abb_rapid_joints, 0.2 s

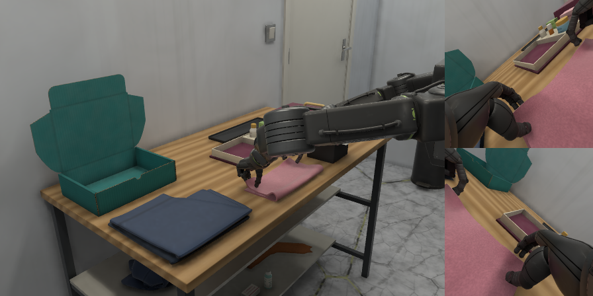R joints 67 42 -90 100 29 -51 74, 578 -114 831, 12 13 -98, 98 12 13, 34, tips 13 16 104, 20 63 105, 5 63 105, -8 34 53, -19 34 48. L joints 84 39 -113 94 36 -33 76, 593 115 830, 9 -15 -99, -95 27 -13, 30, tips 12 -18 104, 20 -61 105, 5 -61 105, -8 -34 54, -18 -33 48. Torso joints 701. Base. Camera -21 1033 1376, 58 -73 -36, -79 -61 -3
T_ROB_R: MoveAbsJ [67.0,41.9,-90.4,100.2,28.9,-50.7,74.1], vmax, fine, tool0;
T_ROB_R: g_MoveTo 34.3;
T_ROB_R: Set_thumb [12.8,15.8,104.4];
T_ROB_R: Set_index [19.8,62.6,105.1];
T_ROB_R: Set_middle [5.1,62.9,104.8];
T_ROB_R: Set_ring [-8.5,34.2,53.1];
T_ROB_R: Set_little [-18.6,33.7,48.0];
T_ROB_L: MoveAbsJ [84.0,39.2,-112.8,94.3,36.3,-33.4,76.2], vmax, fine, tool0;
T_ROB_L: g_MoveTo 30.4;
T_ROB_L: Set_thumb [12.4,-18.0,104.2];
T_ROB_L: Set_index [20.1,-60.9,105.4];
T_ROB_L: Set_middle [5.1,-61.1,104.7];
T_ROB_L: Set_ring [-8.4,-33.6,54.5];
T_ROB_L: Set_little [-18.4,-33.2,48.1];
Set_torso [700.5];
Set_base [0.0,0.0,0.0];

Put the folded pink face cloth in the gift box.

T_ROB_R: MoveAbsJ [69.1,42.8,-89.6,102.4,31.6,-52.8,72.9], vmax, fine, tool0;
T_ROB_R: g_MoveTo 34.2;
T_ROB_R: Set_thumb [12.8,16.1,104.7];
T_ROB_R: Set_index [19.6,63.1,104.7];
T_ROB_R: Set_middle [5.6,62.4,105.3];
T_ROB_R: Set_ring [-8.3,34.0,54.6];
T_ROB_R: Set_little [-18.6,33.9,47.9];
T_ROB_L: MoveAbsJ [86.7,40.1,-113.0,96.4,39.3,-34.6,74.6], vmax, fine, tool0;
T_ROB_L: g_MoveTo 31.0;
T_ROB_L: Set_thumb [12.4,-17.1,104.1];
T_ROB_L: Set_index [19.4,-60.4,105.6];
T_ROB_L: Set_middle [5.1,-61.5,104.6];
T_ROB_L: Set_ring [-8.4,-33.6,55.4];
T_ROB_L: Set_little [-17.4,-33.2,49.9];
Set_base [-0.1,0.2,0.0];
